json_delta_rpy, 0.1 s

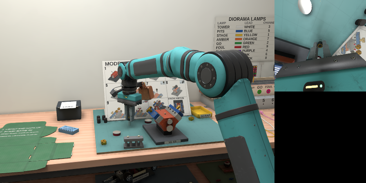R 710 504 51, -1 0 -100, 51 86 -1, 16. Camera -433 289 473, 96 15 -24, 15 -99 -1

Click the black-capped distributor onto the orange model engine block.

{"arm": {"position": {"x": -1.4, "y": -6.1, "z": 16.8}, "rotation": {"roll": 0.2, "pitch": 0.0, "yaw": 1.0}, "grip": 0.08}}
